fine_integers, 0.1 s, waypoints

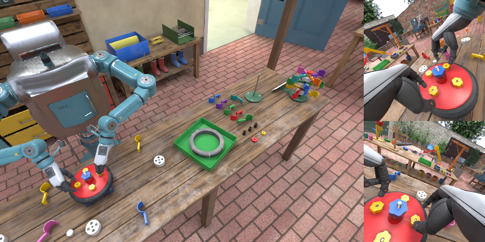R 528 -141 130, 7 29 -96, 98 -21 1, 25, tips 15 19 124, 15 75 125, 6 43 74. L 519 -10 131, -15 -23 -96, -85 53 0, 22, tips 15 -21 124, 15 -73 125, 6 -44 74. Base. Camera 1161 55 946, -59 37 -72, 57 82 -4
52788,-14141,12966,-22809,-18511,-3490,2497,1496,1929,12433,1485,7507,12533,646,4345,7432,51913,-979,13052,13966,-25316,1929,2213,1542,-2092,12401,1518,-7255,12535,606,-4355,7381,0,0,0

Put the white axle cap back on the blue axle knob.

56897,-16990,12966,-20572,-21814,-2522,2545,1511,1797,12434,1481,7528,12530,568,4339,7402,51224,6801,17052,14236,-26067,1323,2304,1551,-2101,12403,1510,-7260,12536,574,-4387,7318,-7,5,2
